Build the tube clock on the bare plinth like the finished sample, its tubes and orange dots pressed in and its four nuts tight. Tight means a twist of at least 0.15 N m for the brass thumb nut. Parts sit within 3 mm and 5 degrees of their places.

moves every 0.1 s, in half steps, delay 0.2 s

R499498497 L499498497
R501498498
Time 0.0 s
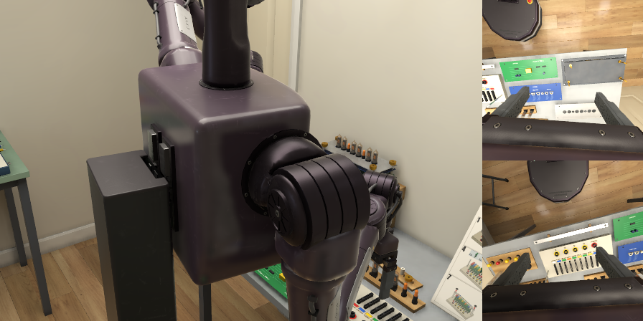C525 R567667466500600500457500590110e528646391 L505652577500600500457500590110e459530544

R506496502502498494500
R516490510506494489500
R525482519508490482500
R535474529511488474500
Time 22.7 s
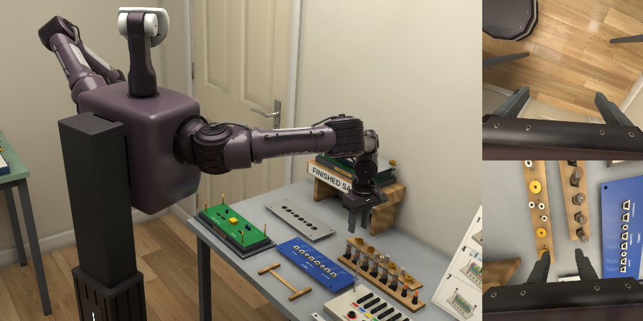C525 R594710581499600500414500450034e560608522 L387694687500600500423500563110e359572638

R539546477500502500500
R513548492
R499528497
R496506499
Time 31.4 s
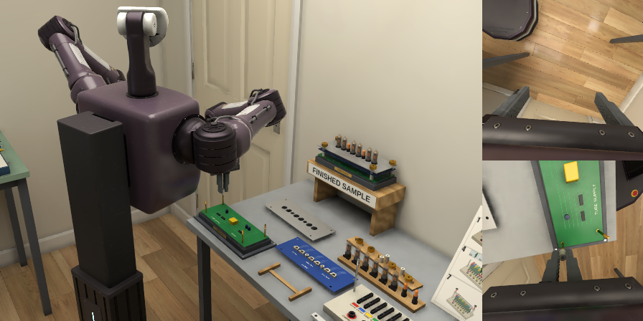C525 R485711645500600500412500452010e518612585 L386694687500600500423500563110e359572638

R499540496
R499548496
R501536496
hold
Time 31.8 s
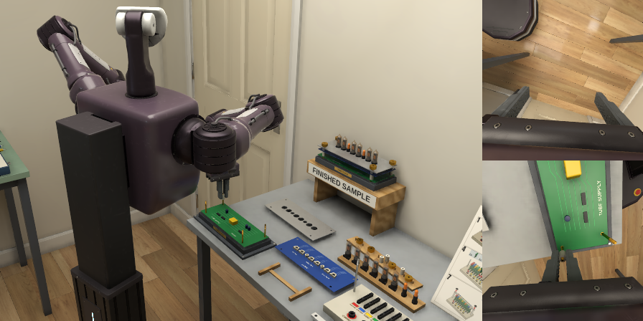C525 R484719645500600501412500452010e517616586 L386694686500600500423500563110e359572638

R499500496
hold
hold
R501498498500500500520
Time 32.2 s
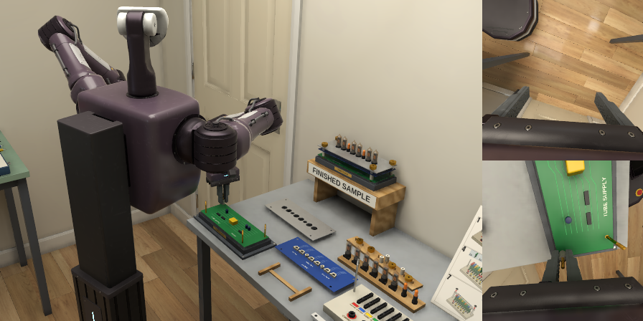C525 R485722645500600500412500452010e516618586 L386694687500600500423500563110e359572638

hold
hold
hold
hold
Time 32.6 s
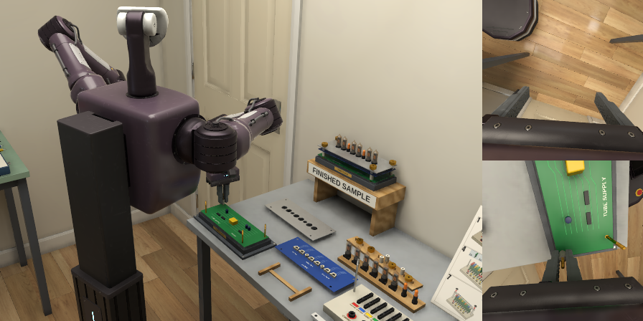C525 R485722645500600500412500452013e516618586 L386694687500600500423500563110e359572638

hold
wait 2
R499474496500496500500
R504448493500490500500
R528434480500484500500e530448485
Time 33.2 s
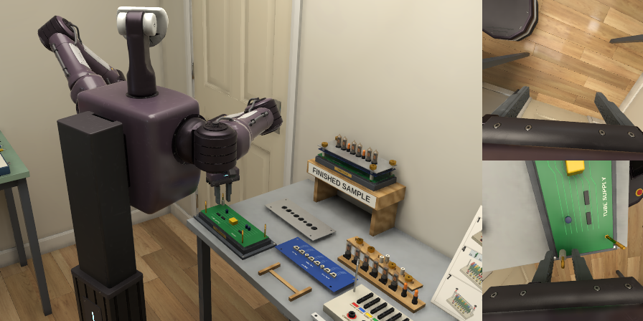C525 R485722645500600500412500452030e516618586 L386694687500600500423500563110e359572638

R552436465500480500500e548444472
R574456451500478500500e560458459
R587482443500480500500e565472450
R592496440500480500500
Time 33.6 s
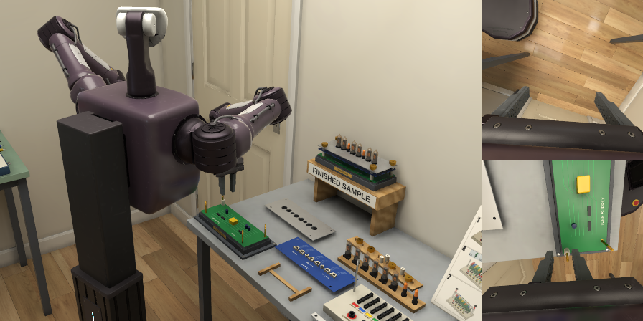C525 R490709641500600500418500442030e524608582 L386694687500600500423500563110e359572638

R591498442500480500500
R589498441498482499500
R589498441500482500500e545484441
R589500441500482500500e539480441
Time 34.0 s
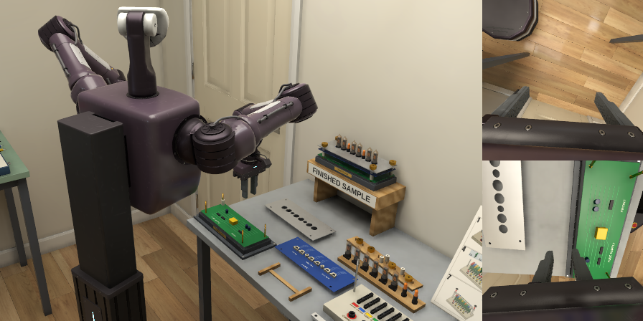C525 R510707629500600501428501430030e539603569 L387694687500600500423500563110e359572638

R591498442500482500500
R592498440498482499500
R592500440500482500500e535510434
R589500441500482500500e530512436
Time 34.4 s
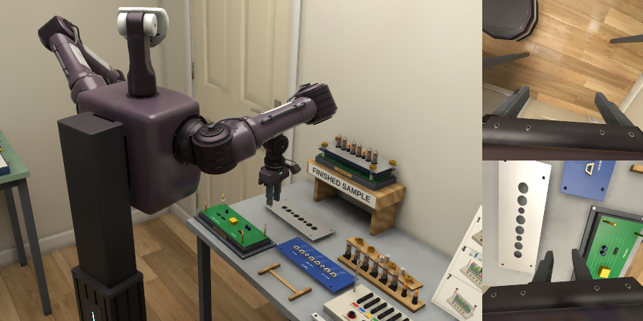C525 R530707617500600501439501421030e549599555 L386694687500600500423500563110e359572638

R592500440500482500500e525516437
R591498442500482500500e520514439
R591498442500482500500e517520442
R589498441500480500500
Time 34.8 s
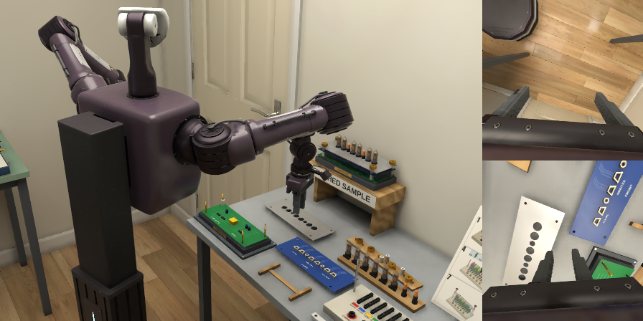C525 R551707605500600500451500413030e556600539 L386694687500600500423500563110e359572638

R590500440500480500500e509514454
R591500442501482498500e506516462
R591500442499482497500e505518466
R591498442500480500500e503518478
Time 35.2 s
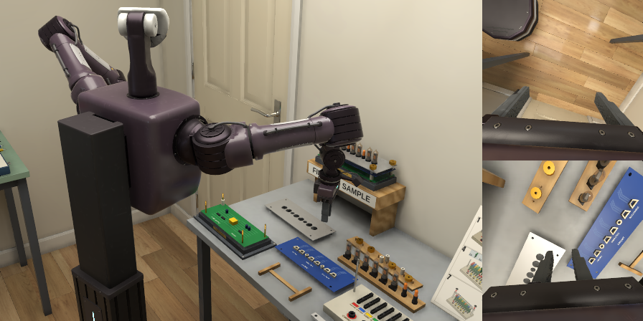C525 R571707592499600500464500407030e559604526 L386694687500600500423500563110e359572638

R589500441500480500500
R589500441501482498500
R586506445501480498500e501518503
R574530451500478500500e503532516
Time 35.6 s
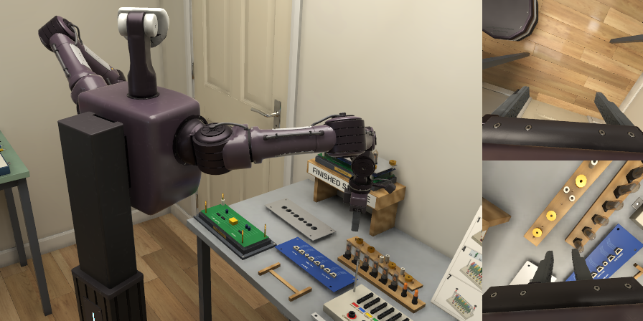C525 R592707580499600500478500403030e560607520 L387694687500600500423500563110e359572638

R557554462500478500500e499546529
R532562479499484497500
R509556492501490498500
R498530499501494498500
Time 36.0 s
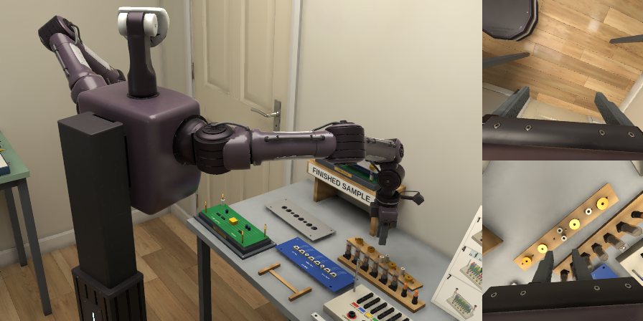C525 R609714569499600500493500400030e560613521 L387694687500600500423500563110e359572638

hold
R496498499
R499498497500500500500
hold
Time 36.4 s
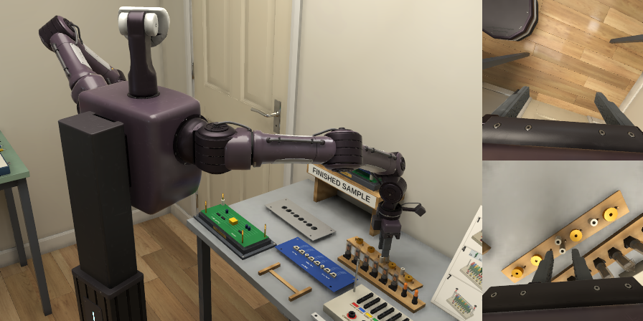C525 R610721569500600500498500400030e560617524 L387694687500600500423500563110e359572638

hold
hold
hold
R496498499
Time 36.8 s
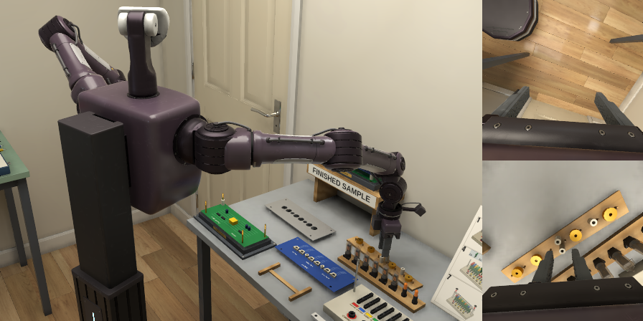C525 R610721569500600500498500400030e560617524 L387694687500600500423500563110e359572638

hold
R496498499
hold
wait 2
R499512497
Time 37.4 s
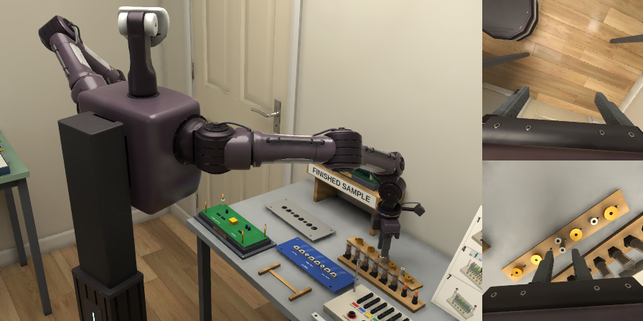C525 R609721569500600500498500400030e560617524 L387694687500600500423500563110e359572638

R499524497
R496530499
R498526499
R499516497
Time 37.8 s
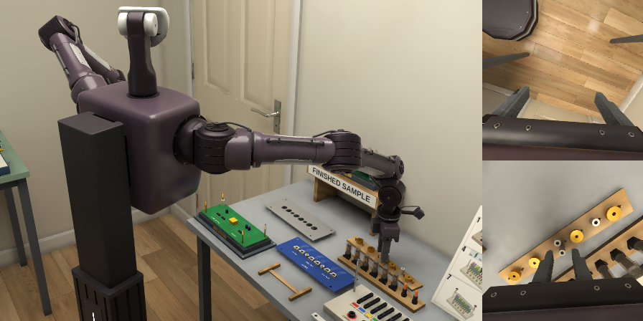C525 R609725569500600500498500400030e560619525 L387694687500600500423500563110e359572638

R499504497
hold
R499498497500500500470
hold
hold
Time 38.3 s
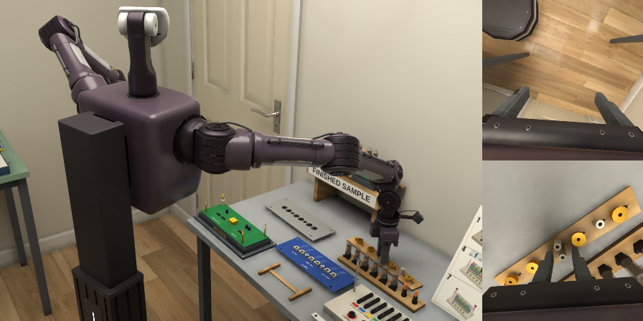C525 R609728569500600500498500400030e559621526 L387694687500600500423500563110e359572638

R496500499
hold
hold
hold
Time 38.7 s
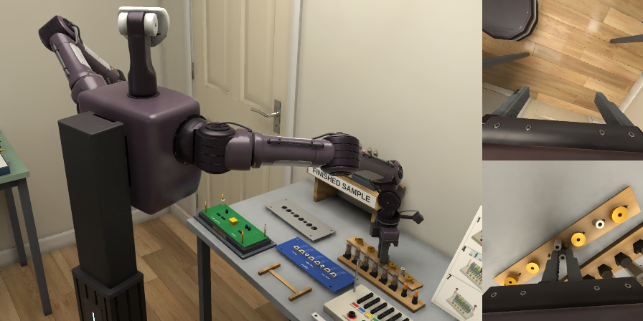C525 R609728569500600500498500400011e559621526 L387694687500600500423500563110e359572638

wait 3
R499500497
hold
hold
R499484497
R497468497
R490452492
R476442490
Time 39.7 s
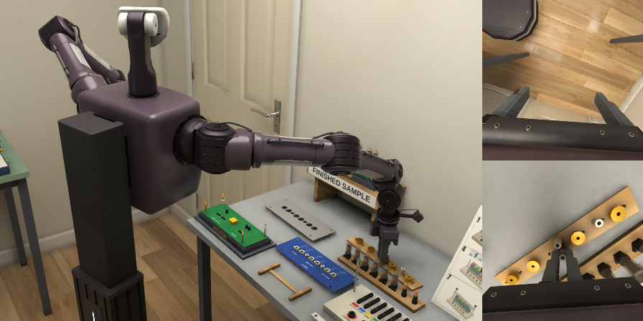C525 R609726569500600500498500400011e560620526 L387694687500600500423500563110e359572638

R455432495
R432432507
R415450522
R406472536
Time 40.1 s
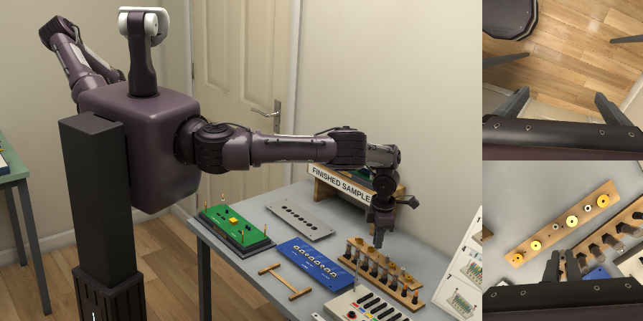C525 R602713568500600500498500400011e560613516 L387694687500600500423500563110e359572638

R403488543e500490506
R402494545e501490515
R402494545
R402496545
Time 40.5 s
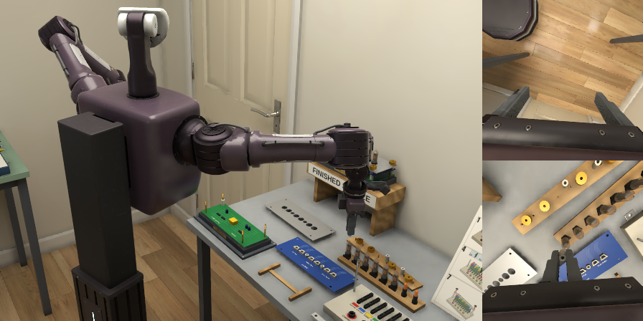C525 R582708576500600500498500400011e560610511 L387694687500600500423500563110e359572638

R402496545
R403496543
R405496544
R404496546e496500562
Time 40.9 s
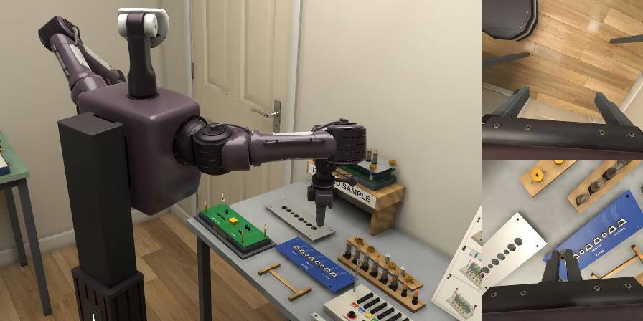C525 R560707587500600500498500400011e560610517 L386694687500600500423500563110e359572637

R402496545e492496569
R402494545e488498574
R405494544
R405496544
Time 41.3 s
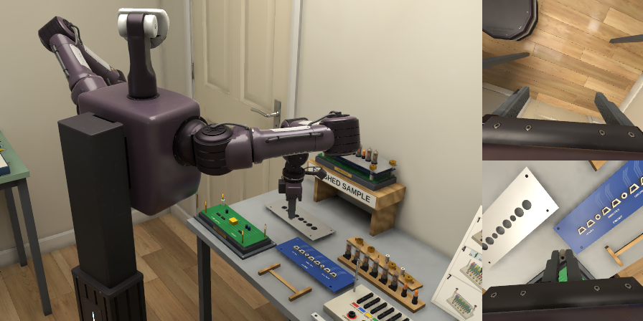C525 R538706597500600500498500400011e559610530 L386694687500600500423500563110e359573637

R403498543e469498585
R404494546e462482587
R405494544e454474586
R405496544e446480585
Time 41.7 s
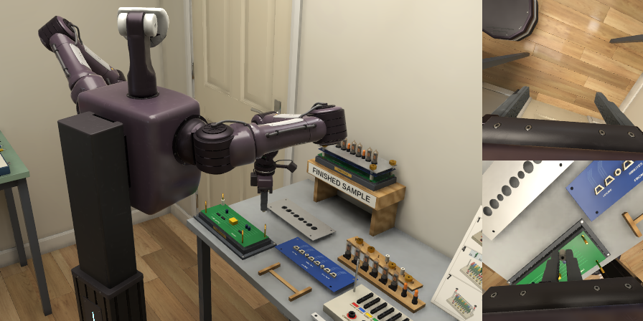C525 R517705607500600500498500400011e554610547 L386694687500600500423500563110e359572638

R405496544e441496581
R405494544e439504574
R405494544e435504569
R405496544e423488567
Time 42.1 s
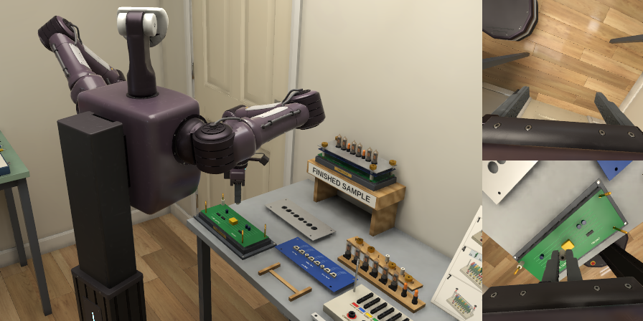C525 R495704618500600499498499400011e542606566 L386694687500600500423500563110e359572638

R405498544e416490562
R411504540
R438520528
R470532513
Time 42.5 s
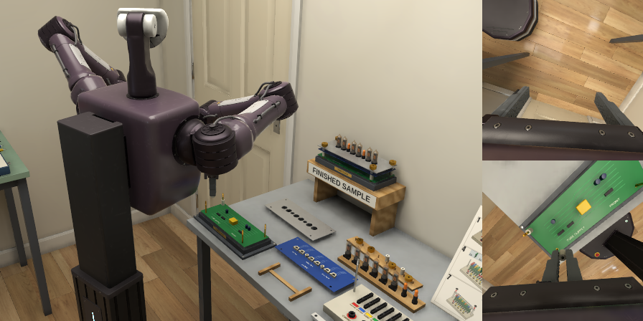C525 R474704628500600499498499400011e526605580 L386694687500600500423500563110e359572637

R491522503
hold
hold
hold
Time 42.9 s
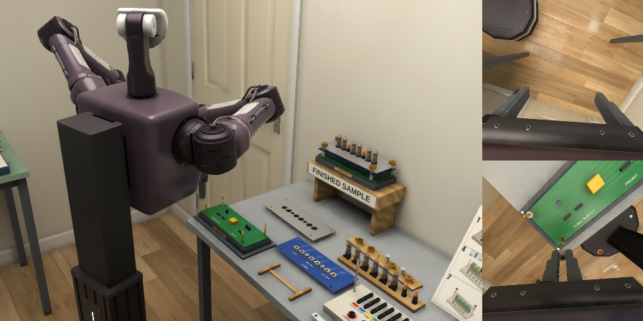C525 R467709631500600500498500400011e517609586 L387694687500600500423500563110e359572637

hold
hold
R503498497
hold
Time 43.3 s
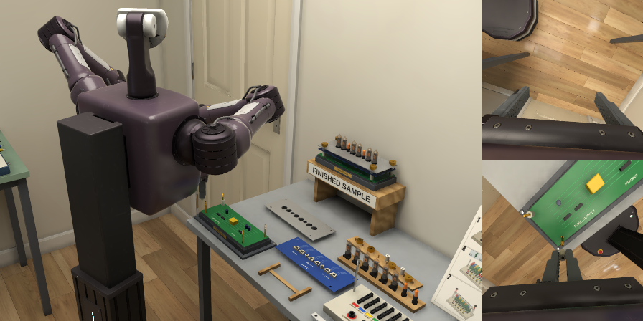C525 R467709631500600500498500400011e517609586 L386694687500600500423500563110e359572637

hold
hold
hold
R506500496
R512500496
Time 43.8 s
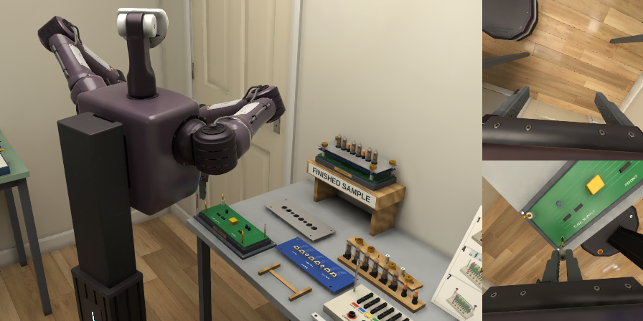C525 R468709631500600500498500400011e517609585 L386694687500600500423500563110e359572637

R512500496
R509502497
R506504496
R501506496
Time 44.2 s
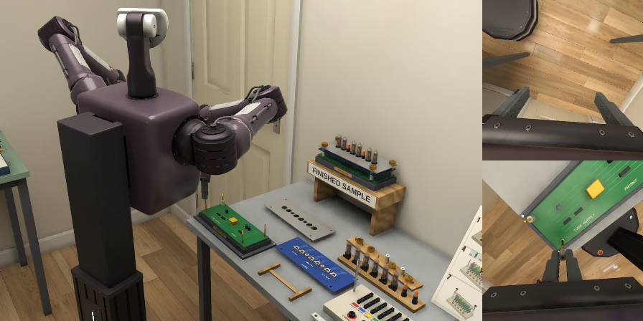C525 R470709631500600500498500400011e519609585 L386694687500600500423500563110e359572637

R499508497
R501508498
R501504496
hold
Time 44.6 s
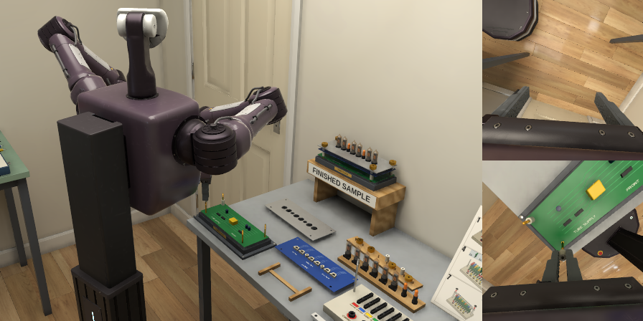C525 R470711631500600500498500400011e519610585 L386694687500600500423500563110e359572637

hold
hold
R501514498
R501530498
R499538497
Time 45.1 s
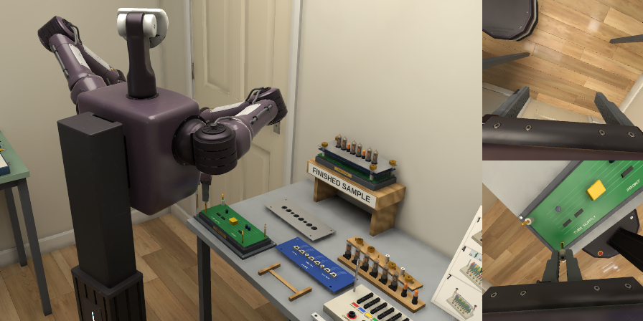C525 R470711631500600500498500400011e519610585 L386694687500600500423500563110e359572637

R499542497
R499550497
R501530498
R501508496
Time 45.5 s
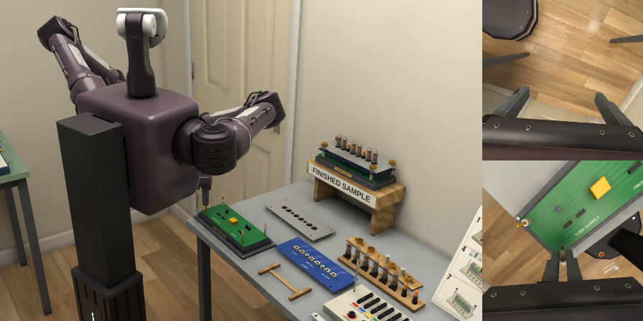C525 R470718631500600500498500400011e517614586 L386694686500600500423500563110e359572637

R501500496
hold
hold
R499498497500500500520
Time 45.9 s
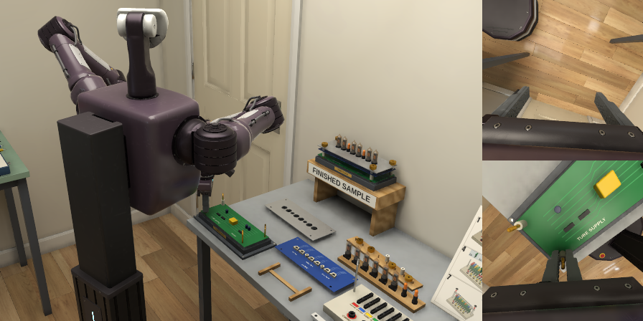C525 R470722631500600500498500400010e517617586 L386694687500600500423500563110e359572637

hold
hold
hold
hold
